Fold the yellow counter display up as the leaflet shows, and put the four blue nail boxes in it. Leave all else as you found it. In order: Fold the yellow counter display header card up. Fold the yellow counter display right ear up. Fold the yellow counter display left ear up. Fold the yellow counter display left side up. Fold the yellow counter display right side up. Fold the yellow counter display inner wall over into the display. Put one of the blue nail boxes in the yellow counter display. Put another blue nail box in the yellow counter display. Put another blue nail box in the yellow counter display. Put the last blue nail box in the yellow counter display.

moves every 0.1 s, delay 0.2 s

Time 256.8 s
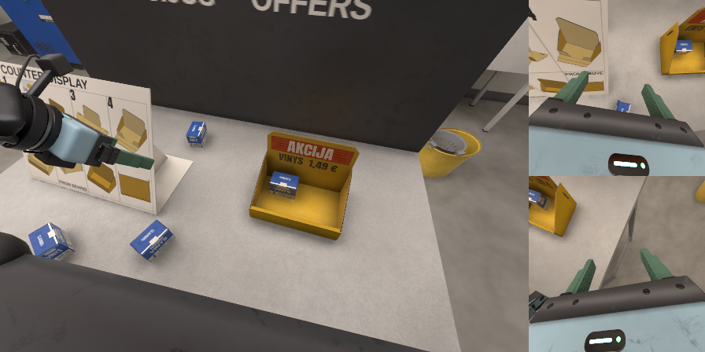C553 R612579276482582555595500531080e637553172 L433575320529584547585500447095e356543250 E512552

L455506473500504500500e500530438
L457509468499504501500e506528440
L460510466500505500500e513527443
L462514467500505500500e516524443
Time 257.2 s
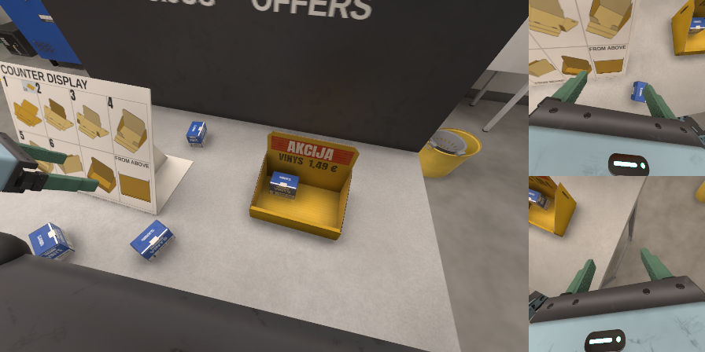C553 R612579275482582555595500531080e637553172 L413578308532584545582500442099e356556223 E512552

L462519470500505500500e519520450
L460525476499505501500e518515460
L459530484499505501500e515511472
L463537489500505500500e513510481
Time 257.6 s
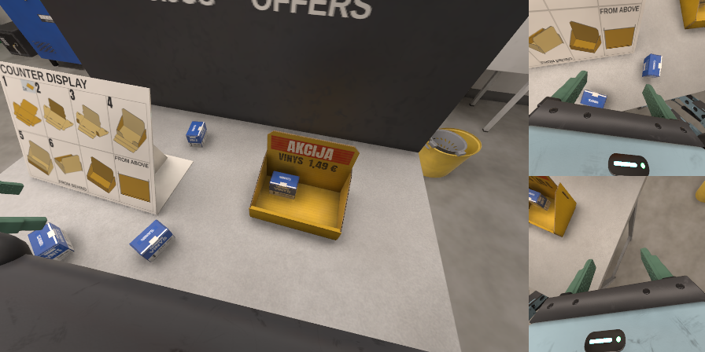C553 R612578275482582555595500531080e637553173 L396586295535583543577500436099e363565201 E512552

L471541492500505500500e511511486
L482536495500504501500
L492526497e502497495
L498514499
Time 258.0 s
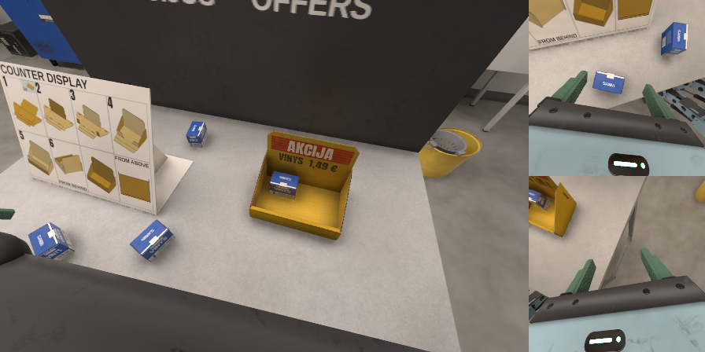C553 R612579276482582555595500531080e637553173 L383602291538583540572500431099e368570194 E512552

hold
L500500500500501500500
hold
hold
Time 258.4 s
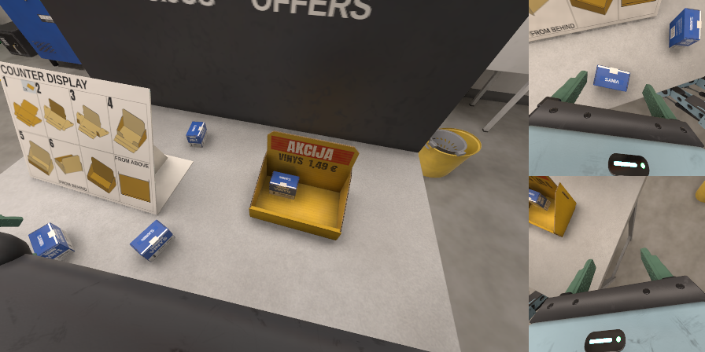C553 R612579276482582555595500531080e637553172 L383605291538584540572500430099e368569193 E512552

L500512506
L501525511499500500500e494498509
L503527510e492491509
L504523506
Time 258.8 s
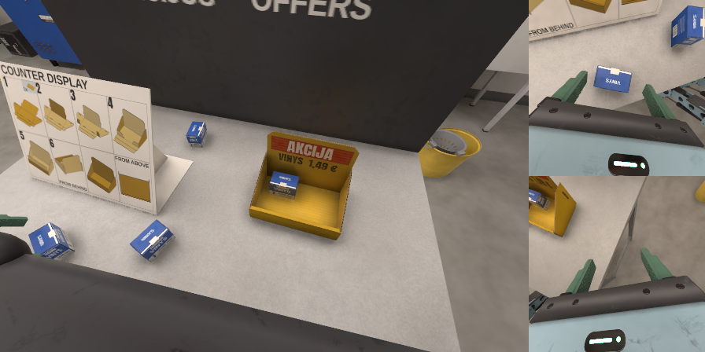C553 R612579276482582555595500531080e637553173 L383611293538584539571500430099e366568196 E512552

L504521503
L504519504
L503512503
L501505501
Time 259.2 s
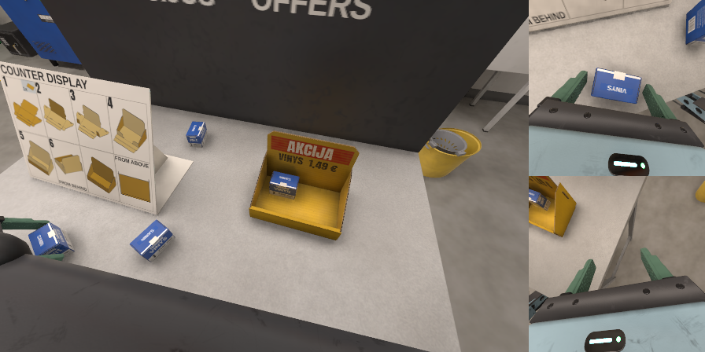C553 R612579276482582555595500531080e637553173 L385620296538584539571500430099e365567198 E512552

hold
L500500499500500500460
hold
hold
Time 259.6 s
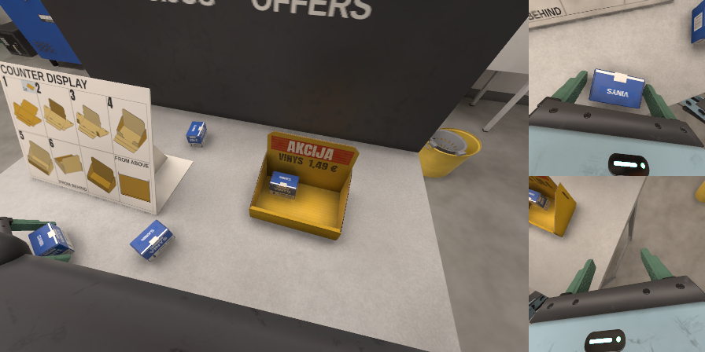C553 R612579276482582555595500531080e637553172 L385621296538584539571500430095e365567198 E512552

hold
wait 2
L500498500
L500487500e500499499
L502473501e500498497
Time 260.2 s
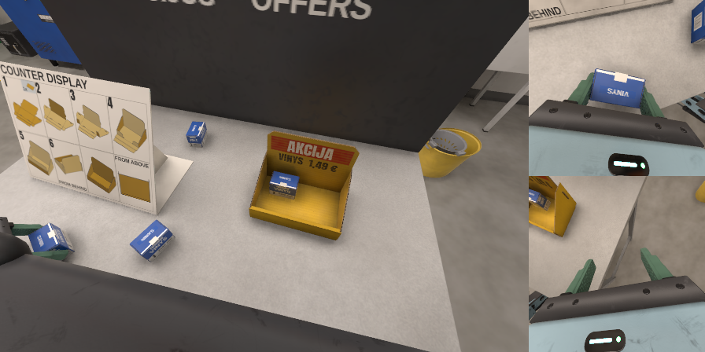C553 R612579275482582555595500531080e637553172 L385621296538584539571500430070e365567198 E512552

L508461501500498500500e498492498
L516454501500496500500e497490500
L527455502500496500500e496493504
L535459505500496500500e493493511
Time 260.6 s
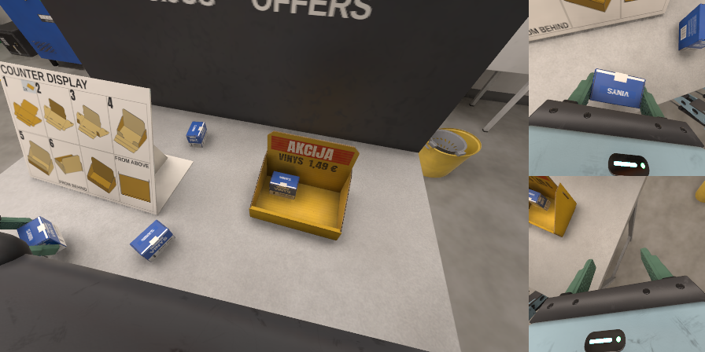C553 R612579275482582555595500531080e637553172 L387608296537584539573500432070e364564198 E512552

L537464513500495500500e488492524
L537468520500495500500
L537472527500495500500
L537476532501496500500
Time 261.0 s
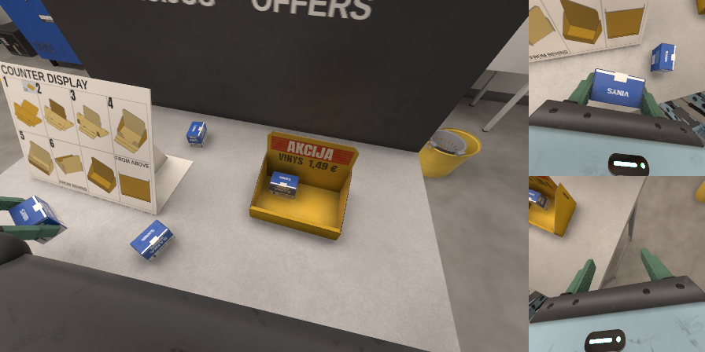C553 R612579276482582555595500531080e637553173 L402592300534584542578500437070e359560208 E512552

L539481532501496499500
L542485530500496499500
L545487527500496500500
L547488523500497500500
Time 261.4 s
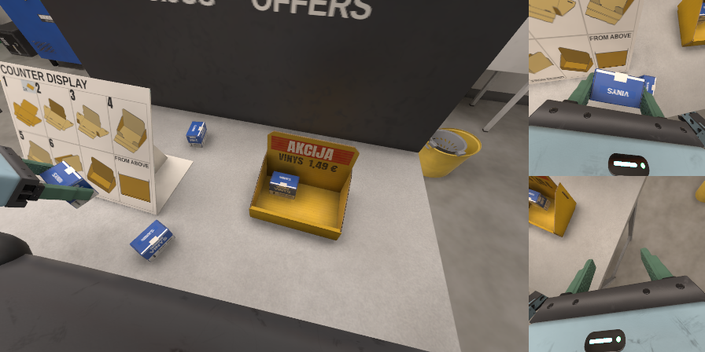C553 R612579275482582555595500531080e637553172 L419582313532584544581500442070e354550233 E512552

L550490517501497500500
L551492512501497500500
L553493507500497500500e525474559
L553493504500497500500e532472558
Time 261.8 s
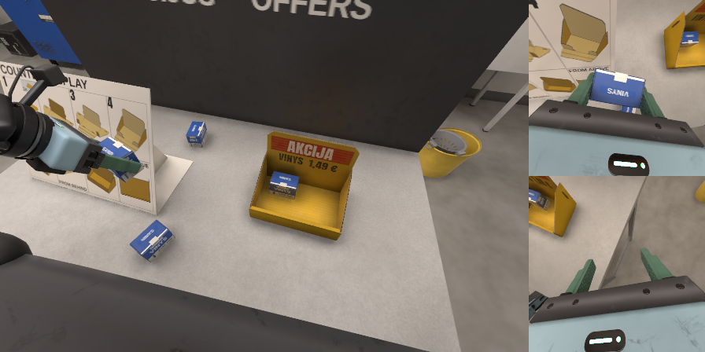C553 R612579275483582555595500531080e637553172 L440578322529584546584500446070e360539261 E512552

L553494500500497500500e536473554
L553495495500497500500e543475551
L552495489501496500500e547476547
L551496484501496499500e551476541
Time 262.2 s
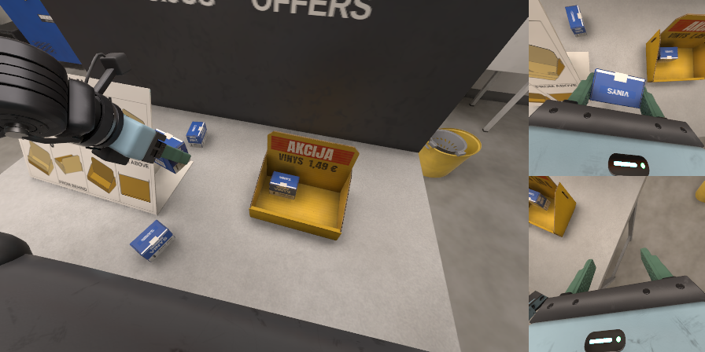C553 R612579275483582555595500531080e637553172 L463575323527584547586500450070e375528285 E512552

L549497479500496499500
L548498477500496500500
L547501477500496500500e564484528
L546504480500495500500e565486522
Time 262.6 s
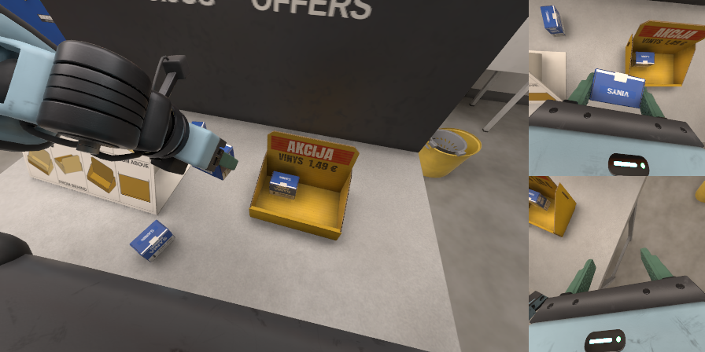C553 R612579276483582555595500531080e637553172 L485574315524584549589500455070e400518302 E512552

L548506492500495500500e564493517
L550509503500496500500e560501513
L551513511500496499500e556506509
L549517514500496499500
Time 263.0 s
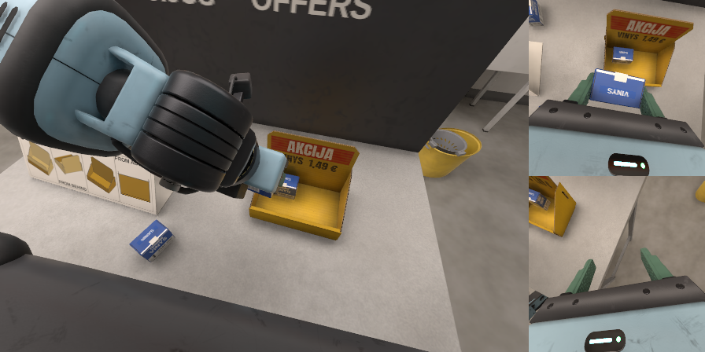C553 R612579275483582555595500531080e637553173 L506576310520584550592501462070e427515309 E512552

L546521516501496499500
L542527518501496500500
L535534521500496500500
L527537522500497499500e528524500
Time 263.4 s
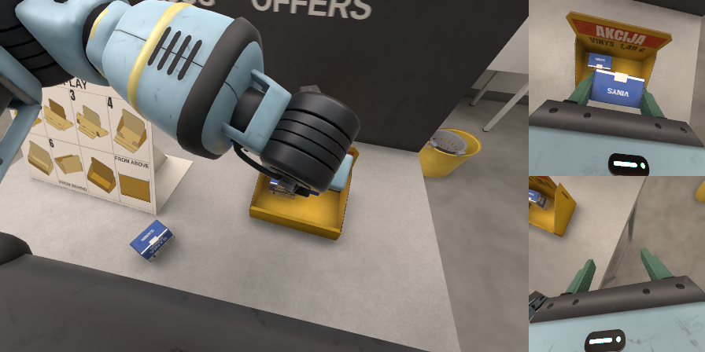C553 R612579276483582555595500531080e637553172 L527584315517584551595500468070e449522311 E512552

L515529517501498499500
L506517510
L501507505500499500500
hold
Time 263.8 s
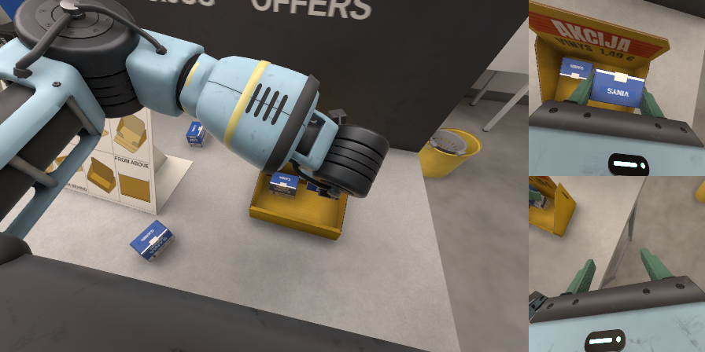C553 R612579276482582555595500531080e637553172 L537598323515584552596500472070e457530311 E512552

hold
L499500500
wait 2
L503514510
L506529518
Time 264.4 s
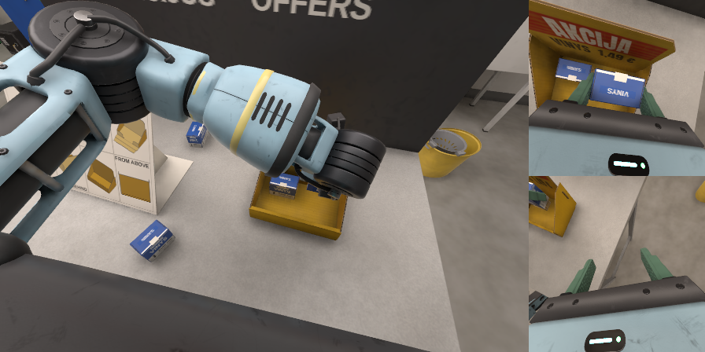C553 R612579276482582555595500531080e637553172 L537599324515584552596500473070e457531311 E512552

L505537514
L503535507
L501529501e506516499
L500522500
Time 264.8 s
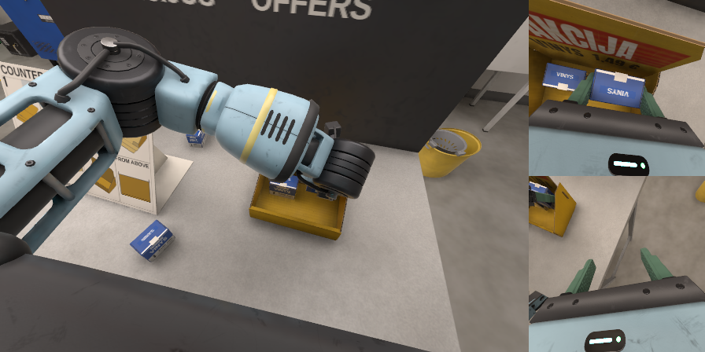C553 R612579275482582555595500531080e637553172 L539611329514584552596500473070e460540311 E512552

L500516500
L500512500500500500514
L500506500500500500506
hold
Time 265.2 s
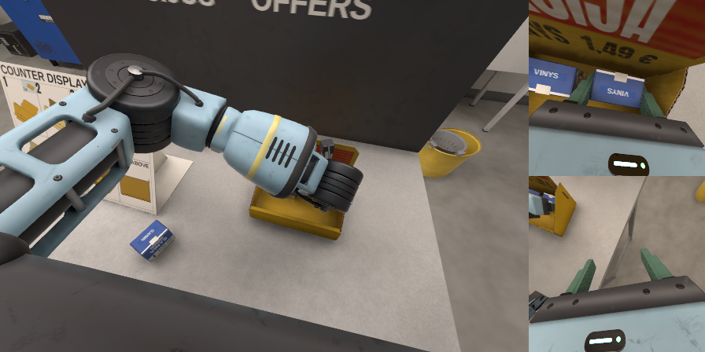C553 R612579276482582555595500531080e637553172 L539620330515584552596500473070e461544311 E512552

hold
hold
hold
L500482498
L500465495
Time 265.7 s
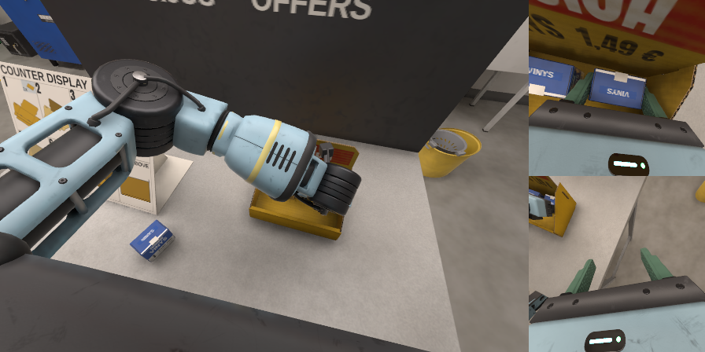C553 R612579276482582555595500531080e637553172 L539621330515584552596500473076e461545311 E512552

L498456489e493470501
L494458484500501500500e492470500
L491467485500503500500
L489479489500505500500
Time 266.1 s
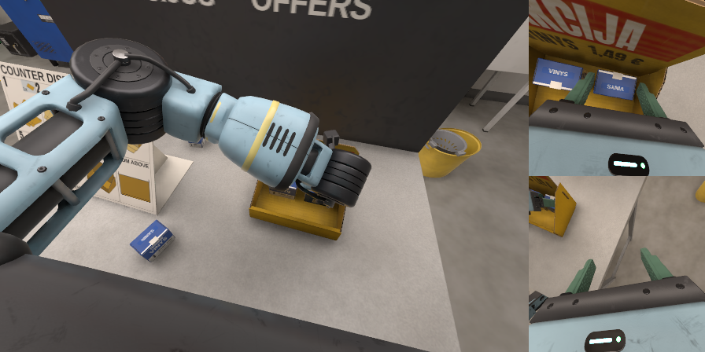C553 R612579275482582555595500531080e637552172 L538607326515584552596500473076e458534311 E512552

L485491493500507501500
L483498495500509500504
L480502495500511500500
L477502494499513500505
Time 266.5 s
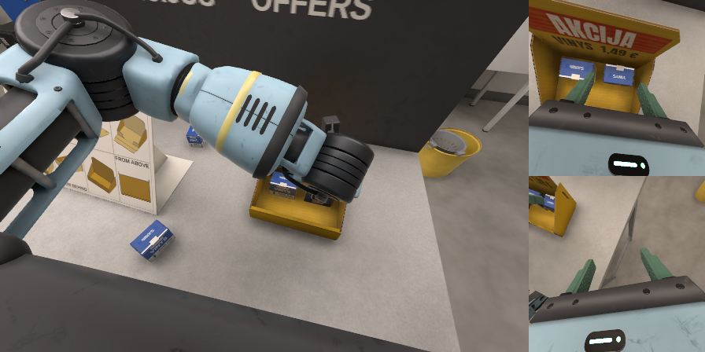C553 R612579276482582555595500531080e637553172 L533599322519584551593500464076e450530313 E512552

L474502494499515500500
L471502493500516500503e459495499
L469502492500517500500
L467502491499518501503
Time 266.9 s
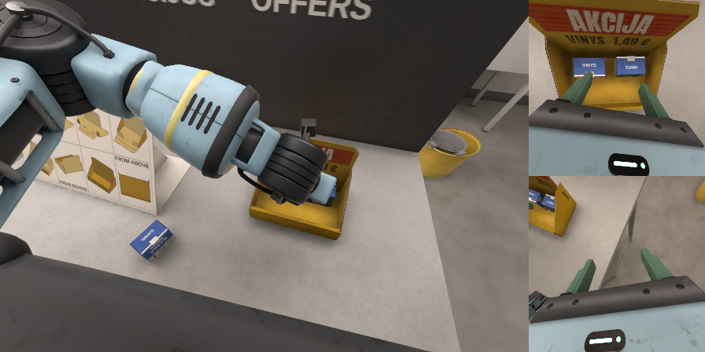C553 R612579276482582555595500531080e637553172 L523600319530584546584500446085e434529313 E512552

L465503491499519501500
L465503491499519500500e449497487
L465503491499519500500e451495482
Re500499501 L465502490500520500505e452495479
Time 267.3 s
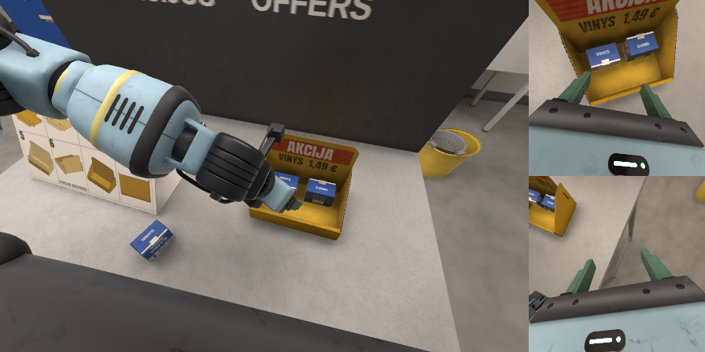C553 R612579276482582555595500531080e637553172 L508601316541584536566500425088e412528309 E512552

L464502490500520500500
L464503490499519500503e454502473
L465502491499519500500e455510471
L465502490500520500500e456517467
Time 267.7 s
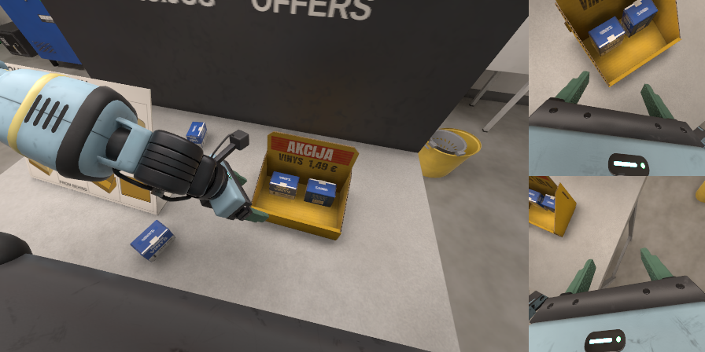C553 R612579276482582555595500531080e637553172 L493602312550584523542500409096e392527299 E512552

L464502490500520500500e459521466
L463503490500520501504e465519466
L464502491500520501500
L464503490500520500500
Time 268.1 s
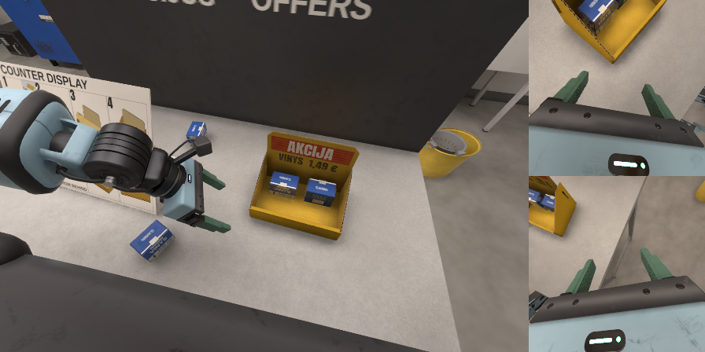C553 R612579275482582555595500531080e637553172 L477602307554584508514500401100e374534285 E512552

L463503490500520500500
L463502490500520500500
L463502490499520500500
L463502490499520500500
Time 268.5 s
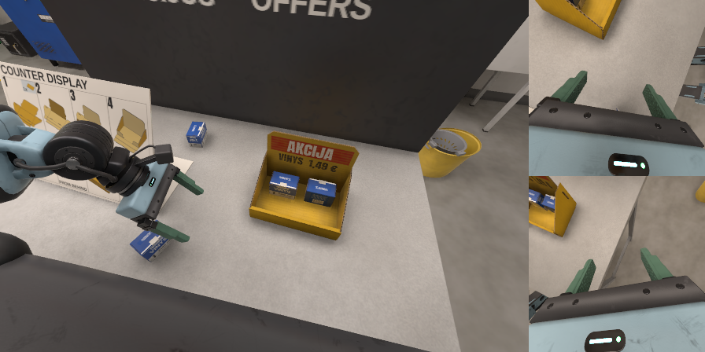C553 R612579276482582555595500531080e637553172 L461604303554584492485501401100e364539271 E512552

L463502490500521501500
L463502491500520501500
L468502493500517500500
L475502495500513500500
